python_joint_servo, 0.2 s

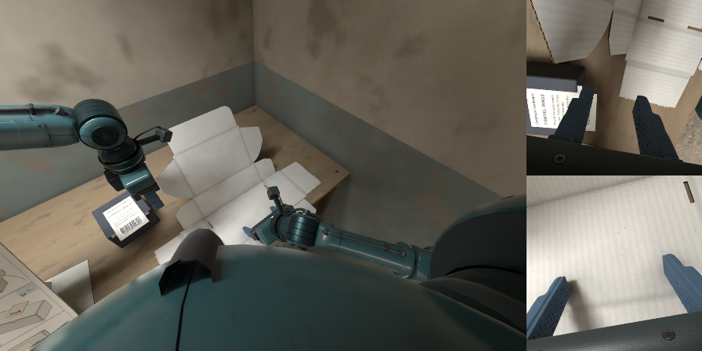R joints 8 35 -54 117 2 -58 40, 385 -85 19, 59 28 -76, 43 -90 0, 94. L joints 104 38 -119 109 94 -68 1, 428 161 174, 1 1 -100, -92 -40 -1, 41. Torso joints 467. Base. Camera 102 -19 589, 61 -16 -78, -25 -97 0
right.servo_j([0.138, 0.618, -0.944, 2.049, 0.033, -1.015, 0.697])
right.gripper.move(0.094)
left.servo_j([1.815, 0.669, -2.074, 1.903, 1.632, -1.183, 0.016])
left.gripper.move(0.041)
torso.move(0.467)
base.move(0.000, 0.000, 0.000)

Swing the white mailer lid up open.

right.servo_j([0.202, 0.671, -0.962, 2.109, 0.125, -1.074, 0.602])
right.gripper.move(0.097)
left.servo_j([1.800, 0.630, -2.074, 2.015, 1.573, -1.167, 0.179])
